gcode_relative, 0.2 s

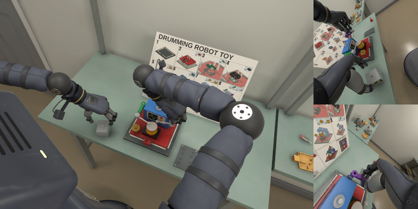R 497 -127 932, 1 -5 -100, 2 -100 5, 8, tips 15 35 124, 24 57 126, 6 57 125, -10 42 56, -22 42 51. L 395 134 881, 0 1 -100, -39 92 1, 59, tips 15 -10 124, 24 -84 125, 6 -84 125, -10 -41 66, -21 -39 60. Base. Camera 65 -207 1591, 56 20 -80, 40 -92 5

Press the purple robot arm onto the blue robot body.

T1 G91 G1 X-1.9 Y3.1 Z-10.2 A-0.1 B0.0 C-0.3 S0.0
T2 G91 G1 X0.0 Y0.0 Z0.0 A0.0 B0.0 C0.0 S59.5
